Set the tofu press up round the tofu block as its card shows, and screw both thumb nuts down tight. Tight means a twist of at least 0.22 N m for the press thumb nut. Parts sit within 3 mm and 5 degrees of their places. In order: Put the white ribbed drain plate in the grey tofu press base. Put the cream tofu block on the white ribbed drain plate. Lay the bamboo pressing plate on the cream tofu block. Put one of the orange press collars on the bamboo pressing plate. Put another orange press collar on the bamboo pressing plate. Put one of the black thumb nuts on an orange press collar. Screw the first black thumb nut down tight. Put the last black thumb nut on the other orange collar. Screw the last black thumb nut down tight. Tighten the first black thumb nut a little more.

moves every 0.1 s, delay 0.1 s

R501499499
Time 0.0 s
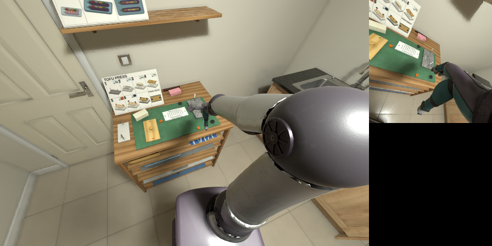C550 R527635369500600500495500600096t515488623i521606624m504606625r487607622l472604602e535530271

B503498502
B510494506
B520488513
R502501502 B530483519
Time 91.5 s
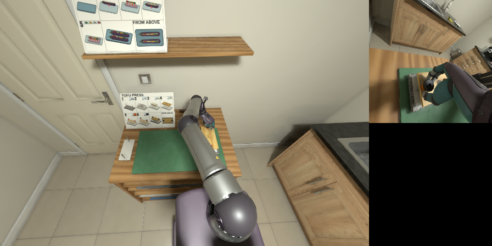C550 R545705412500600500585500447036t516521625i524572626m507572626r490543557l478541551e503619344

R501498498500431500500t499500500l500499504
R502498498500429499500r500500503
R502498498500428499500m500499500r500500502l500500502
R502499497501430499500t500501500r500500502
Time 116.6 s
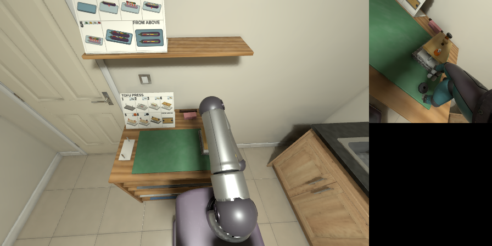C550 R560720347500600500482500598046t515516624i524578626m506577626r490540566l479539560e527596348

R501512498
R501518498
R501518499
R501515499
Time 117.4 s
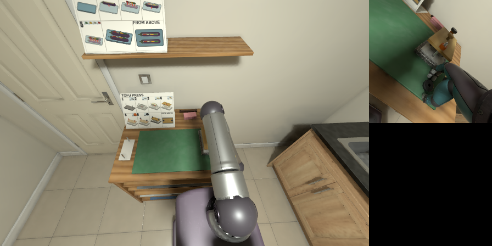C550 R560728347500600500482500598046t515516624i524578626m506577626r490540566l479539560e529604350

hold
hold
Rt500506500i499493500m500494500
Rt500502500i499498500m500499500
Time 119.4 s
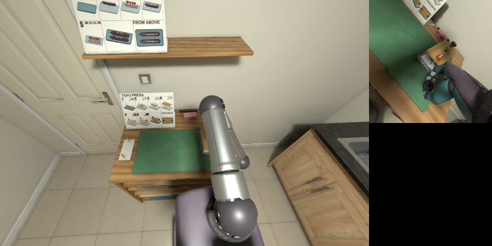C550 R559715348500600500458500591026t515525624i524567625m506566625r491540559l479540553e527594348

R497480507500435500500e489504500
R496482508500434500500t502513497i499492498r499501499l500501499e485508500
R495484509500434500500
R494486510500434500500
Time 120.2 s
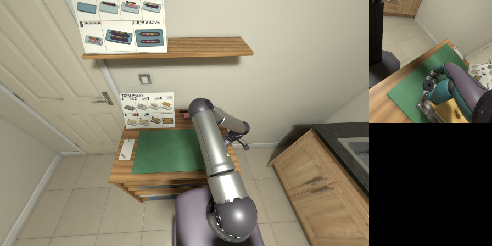C550 R556703355500600501409500459026t516525624i524567625m506566625r490542556l478542551e515597346

R491493516500435500500
R490493517500435500500
R490494518500437500500
R490494518500444499500
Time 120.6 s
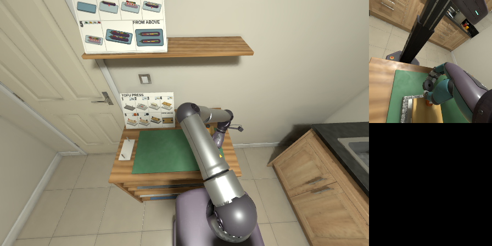C550 R553700360499600501466500406026t516525624i524567625m506566625r490542556l478542551e502600342

R491495517500453499500
R491497515500466499500
R493499514500477500500
R495502510500488500500
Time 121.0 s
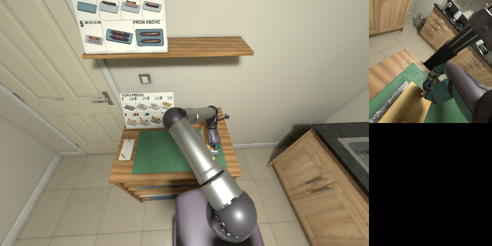C550 R549698367500600500525500403026t516525624i524567625m506566625r490542556l478542551e491600336

R497504506
R499504502m500496499r500501499
R500503500
hold
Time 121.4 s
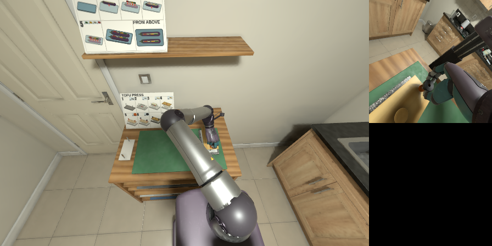C550 R547699370500600500536500407027t516525624i524567625m506566625r490542556l478542551e489602335

R501501499
hold
hold
hold
hold
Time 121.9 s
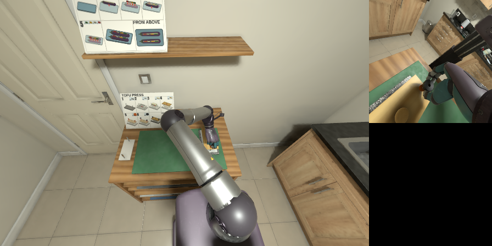C550 R547700370500600500535500406027t516525624i524567625m506566625r490543556l478542551e489602335

hold
hold
R502499499
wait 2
R501501498
R501503498
R501504498
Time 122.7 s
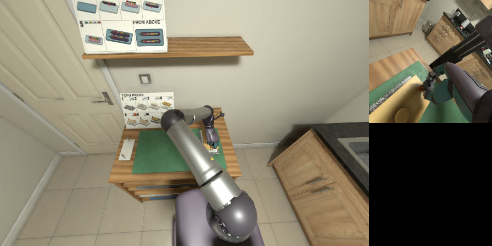C550 R548700370500600500535500406027t516525624i524567625m506566625r490543556l478542551e489602336

R501505499
R501505499
R501506499
hold
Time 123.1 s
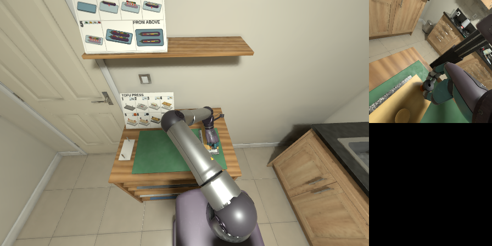C550 R548702370500600500535500406027t516525624i524567625m506566625r490543556l478542551e489603336

hold
R501500499
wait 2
R502501499t502518495i498490498m500493498
R502502499500505500500t502520494i498489497
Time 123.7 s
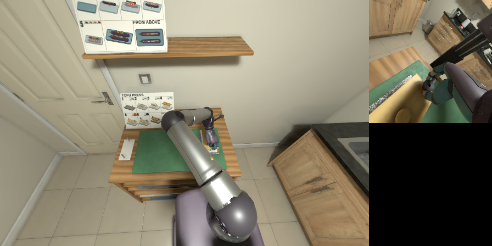C550 R548703370500600500535500406027t515525624i524567625m506566625r490543556l478542551e490604336

R503502499500525500500t502521494i498488497m499491497
R503501499500548500500
R503501498500565500500
R502501498500571501500
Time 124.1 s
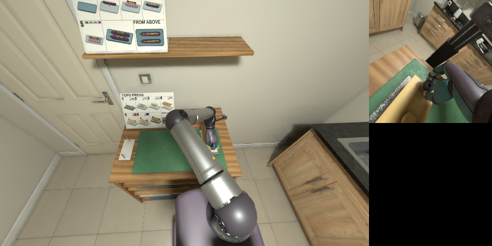C550 R548704370500600500511500401026t514525624i523567626m506566625r490543556l478542551e495605340

R502500498500573501500
R502500498500573501500t506521494
R502500499500574501500
R502500498500574501500
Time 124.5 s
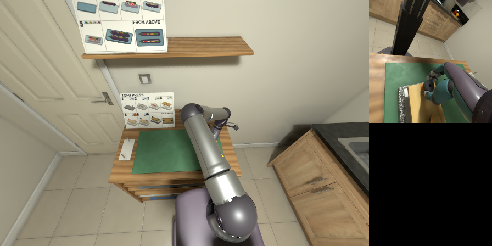C550 R548704370500600500432500426026t513525624i523566626m505566625r490543556l478542551e510602345

R502500498500574501500e515479499
R502500498500574500500
R502500498500574500500
R501500498500573500500
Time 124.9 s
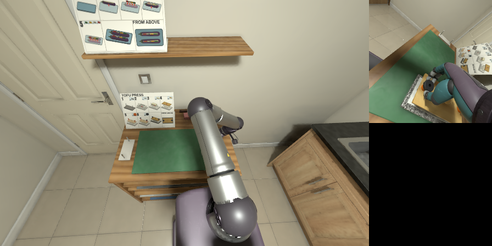C550 R547704370500600500400500506026t515526624i523567626m505566625r490543556l478542551e515594345

R501500498500573500500e488474487
R501500498500573500500
R501500498500574500500e469477480
R501500498500574500500
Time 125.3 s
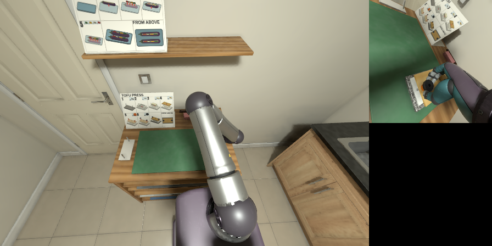C550 R548704371500600500441500580026t516525624i523567626m505565625r490543556l478542551e512585341

R501500498500574500500e453485471
R501500498500573499500t501521494i499488497m500493498
R501500498500573499500
R500500498500574500500
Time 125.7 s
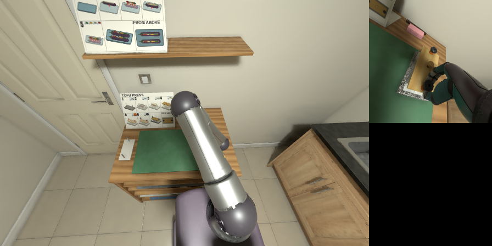C550 R548704371500600500524500597026t517524624i524566626m506564625r490543556l478542551e499579333

R500500498500574500500
R500500498500574500500e452532476
R500500498500574500500
R500500498500574500500
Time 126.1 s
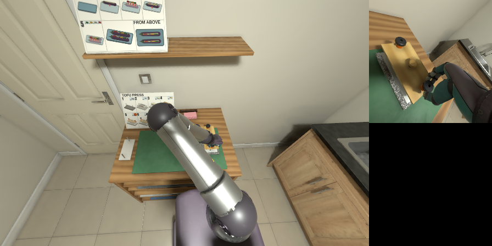C550 R549704370499600500590500543026t515524624i524565626m506564625r490543556l478542551e482583323

R500500499500573500500
R500500499499573500500
R501500499499573500500
R501500499499574501500t505522494i498490497
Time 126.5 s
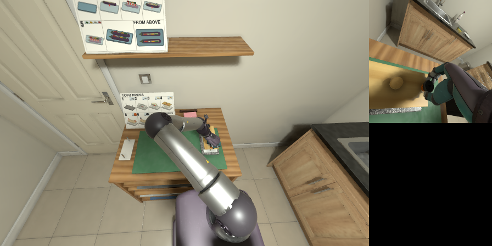C550 R548704370500600501591501458026t513524624i524565626m506565625r490543556l478542551e479595326

R501500499499573501500
R501500499499573501500t506523494
R502500499499573501500
R502499499500570501500
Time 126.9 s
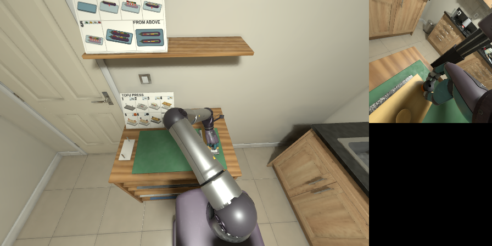C550 R548704370501600501525500403026t513525624i524566626m506565625r490543556l478542551e494601338

R502499499500549501500
R502499499500526501500
hold
hold
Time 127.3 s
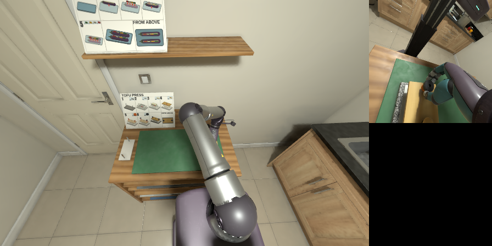C550 R547704370500600500463500407026t514525624i524566626m505566626r490543556l478542551e507601344

hold
R502500498t504516496i499491498m500494498
R502501498500499500500t501506499i500497499m500498499
R502501498500497500500t500499500i500501500m500501500
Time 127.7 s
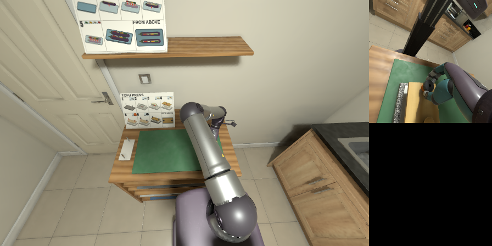C550 R548704370500600500461500408026t514525624i524567626m505566626r490543556l478542551e508600344

R502500499500490500500t500497500i500503500m500503500
R502500499500470500500t500495500i500505500m500505500e480506493
R501500499500449500500t501494500i500507500m500508500r500500503l501498502
R500500499500434500500t501497500i500505500m501505500r500499503l501497503
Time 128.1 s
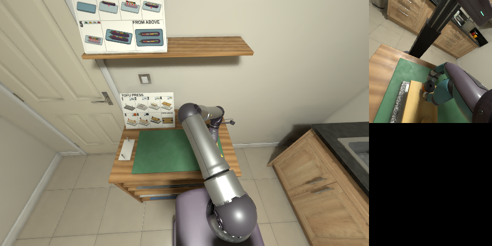C550 R548704370500600500481500402035t514521624i524571626m505571626r490543556l478542551e505601344

R500499499500429500500t501500500i500502500r500498507l500498505
R500499499500427499500r500499503
R500498499500427499500r500500502l500500503e449489461
R500499499500427499500r500500502
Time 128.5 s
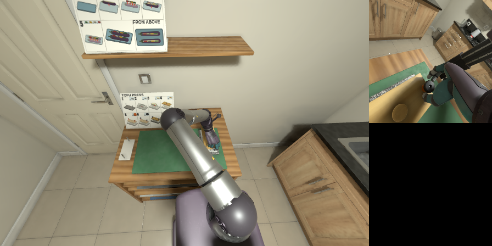C550 R548704370499600501561501421040t515519624i524574626m506574626r490541562l478539556e490599335

R500498499500427499500l501500502
R500499499500427499500r500500502
R501499499500427499500r500500502l500500502
R501499498501427499500r500500502
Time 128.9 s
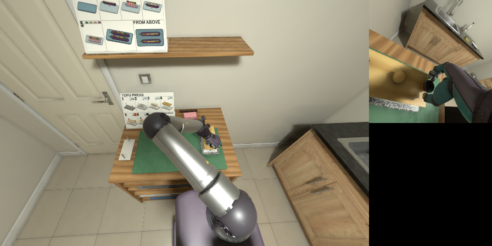C550 R548704370499600500600501496040t515519624i524574626m506574626r490541564l479539558e477593323

R501499498501427500500l500500501
R500499498501427500500m500499500r500499501e548468523
R499499499501427500500
R498499498501426501500e558490533
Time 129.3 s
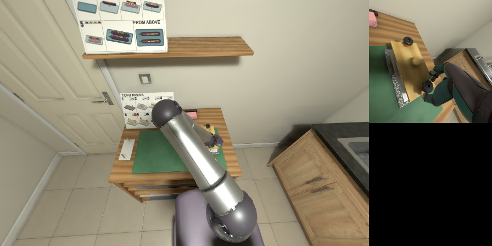C550 R549704370501600499567500574040t515519624i524574626m506574626r490540566l478539560e487580325

R497499498501426501500
R498499497500427502500
R499500497500427502500e549515528
R501500497500427502500
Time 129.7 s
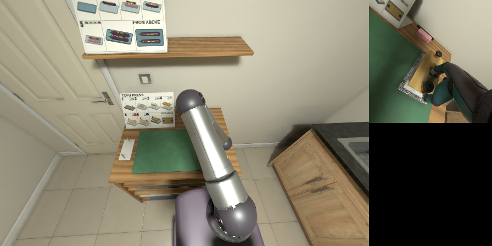C550 R548704371501600500485500599040t515519624i524574626m506574626r490540566l478539560e505579336

R502500496499427501500
R502499496499427501500e523527517
R502499497499427501500e513529514
R502499497499427501500
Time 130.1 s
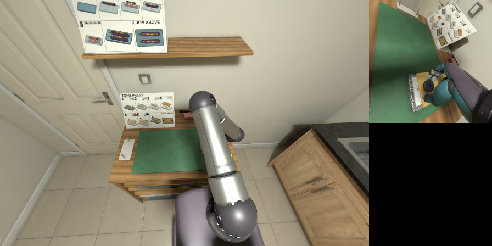C550 R547704370501600501414500551040t515519624i524574626m506574626r490540566l478539560e516586343

R502499498499428500500
R502499498500428500500
R501499499500427500500
R501500499499427500500
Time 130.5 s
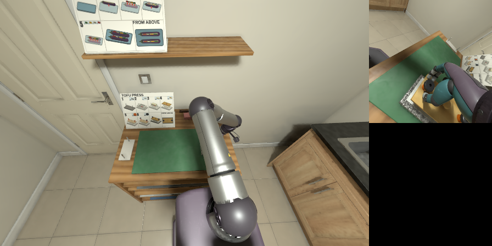C550 R548704370500600501406501467040t515519624i524574626m506574626r490540566l478539560e517595346

R501500499499427500500
R501499499499427500500
R500499499499427500500
R500499500500427499500
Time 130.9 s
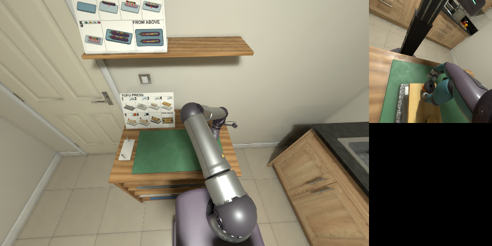C550 R548704369499600501466500406040t515519624i524574626m506574626r490540566l478539560e508601345

R500499500500427499500
R500499500500427499500e441503465
R500499499500427499500e437507457
R500499499500427499500e438509451
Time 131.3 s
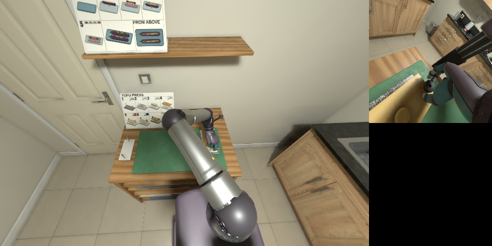C550 R548704370499600500550501414040t515519624i524574626m506574626r490540566l478539560e490602336

R501499499500427499500e444509449
R501498500501427499500
R502498500501427499500
R502499499501429499500
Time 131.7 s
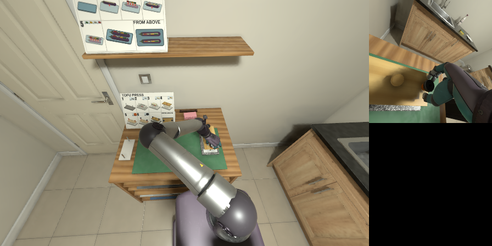C550 R548704370499600500599501484040t515519624i524574626m506574626r490540566l478539560e472603320

R502499498501432499500
R502499498501442499500
R500497499502454500500
R499497499502462500500e567461525
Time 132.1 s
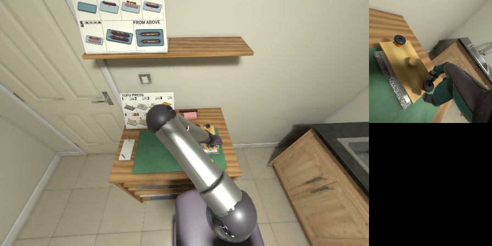C550 R549705370500600498582501557040t515519624i524574626m506574626r490540566l478539560e482583323

R499498499502466501500e572468524
R500498499501472501500e571474520
R501498500501483501500
Re527492506
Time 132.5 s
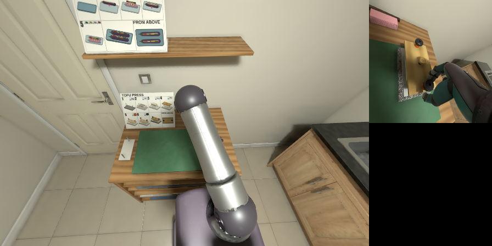C550 R548704370500600499554501584040t515519624i524574626m506574626r490540566l478539560e505571331

hold
hold
hold
hold
Rt500511500i500493500m500494500
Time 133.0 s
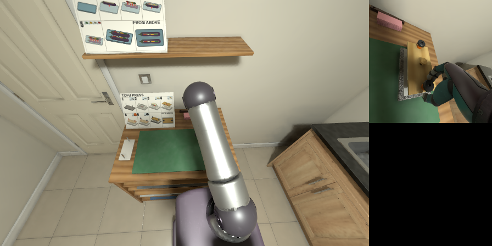C550 R548704370500600500551500586040t515519624i524574626m506574626r490540566l478539560e512569333

hold
Rt500505500i500493500m500494500
Ri500497499
Rt501509497i499494498m500496498r500500499l501500499
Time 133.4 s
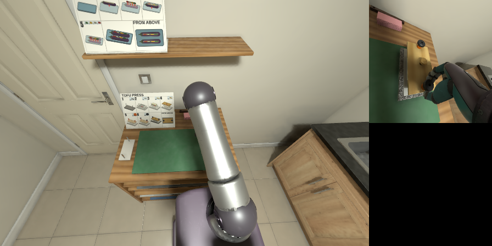C550 R548704370500600500551500586029t515524625i524568626m506568626r490540566l478539560e512569333

Rt502518495i499492498m500493497r500500497l501500497
Rt502523493i499489497m499491496
Rr500500497l501500497
R501499500500507500500i498489497r500500497l501501497
R502499499500522500500m500492497r500500497
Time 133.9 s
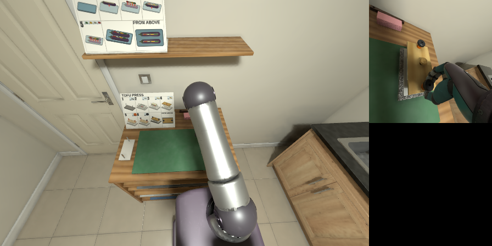C550 R548704370500600500551500586026t514526624i525568626m506567625r490540563l479539557e512569333

R502500499500536499500r500500497l500500498
R501500498500545500500m500494498r500501497l500500498
R500500499500548500500e389578452
R500499500501549500500
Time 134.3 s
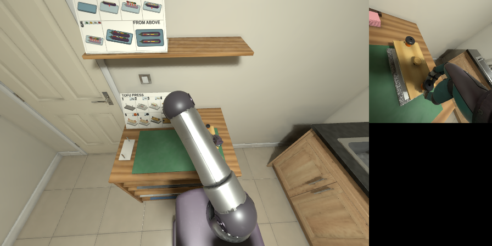C550 R549705370500600499578501563025t515526624i524567625m506565624r490540559l479540553e491577327

R500498501501553499500t502521494r499501498l500501499
R501499501500560499500e469578484
R501499500500566499500
R502499500499571499500t505521494r500501499l500501499
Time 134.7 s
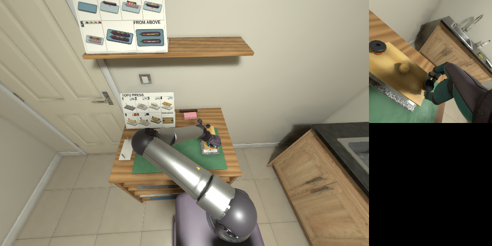C550 R548704370499600501600501505026t513526624i524567625m505566625r490541557l479541552e467606314

R503499499499573499500
R503499499499574500500
R503499498499574500500
R503499498499574501500
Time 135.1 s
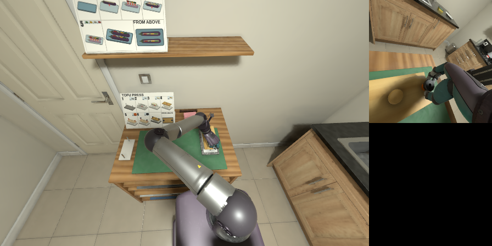C550 R548704370500600501569501428026t513526624i524567625m505567625r490542556l478542551e475616325

R503499498499573501500
R503498498500573501500
R503498498500574501500
R503498497500574501500
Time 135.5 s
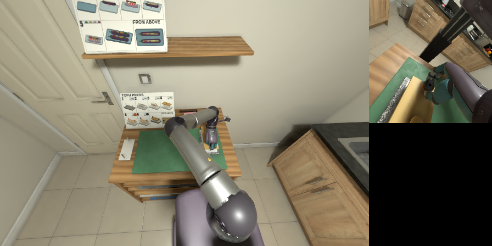C550 R548704370501600501489501401026t513526624i524567625m505567625r490542556l478542551e493615339

R502498497500574501500e535486515
R502498497500574501500t506521494i498489497r500501500
R502499497500574502500
R502499498500574502500
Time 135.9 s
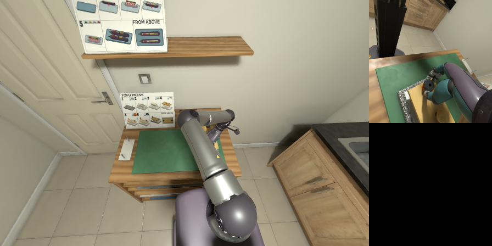C550 R547704370501600501416501446026t513526624i524567625m505567625r490542556l478542551e505610345

R501498498500574501500
R501498498500574501500e495471493
R501498498500574501500
R501498498500574501500
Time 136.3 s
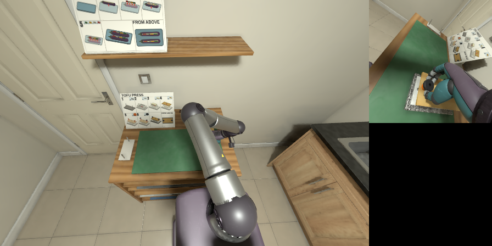C550 R548704370500600500405500531026t514526624i524567626m505567625r490543556l478542551e508600345

R500498498500574500500e474470480
R500498498500574500500
R500498498500574500500e460473469
R500498498500574500500
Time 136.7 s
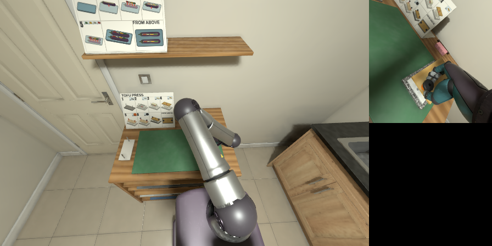C550 R548705370500600500463500593026t515526624i524567626m506566625r490543556l478542551e501590339

R500498499500574500500
R500498499500574500500
R500498499500575500500
R500498499500575500500
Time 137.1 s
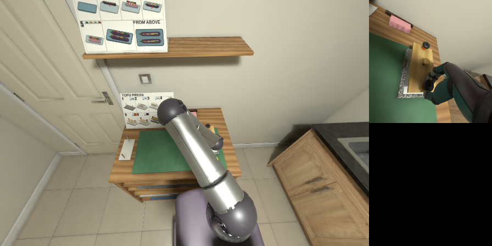C550 R548704370500600500549500587026t515525625i524567625m506565625r490543556l478542551e489582328

R501498499500574500500e478514488
R501498499500574500500
R501498499500574500500e501523513
R501498499500574500500
